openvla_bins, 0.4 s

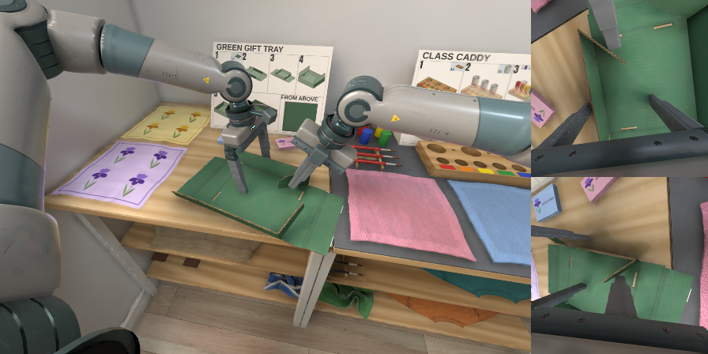R 76 15 585, -35 57 75, 83 56 -4, 0. L -28 -12 646, 15 73 66, -46 64 -61, 126. Base. Head 20 42. Camera 445, 0 -74 -67

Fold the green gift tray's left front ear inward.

123 120 137 129 128 127 0 128 128 128 128 128 128 254 128 128 128 128 128
